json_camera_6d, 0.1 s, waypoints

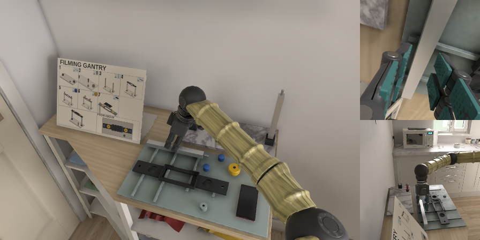R -25 85 974, -28 65 71, -32 64 -70, 34. Camera 765, -5 -75 -66
{"arm": {"position": [-0.025, 0.085, 0.974], "rotation": [0.907, 0.421, -0.028, -0.317, 0.637, -0.703], "gripper": 0.034}}

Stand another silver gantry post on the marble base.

{"arm": {"position": [-0.023, 0.100, 0.987], "rotation": [0.906, 0.421, -0.029, -0.318, 0.637, -0.702], "gripper": 0.034}}
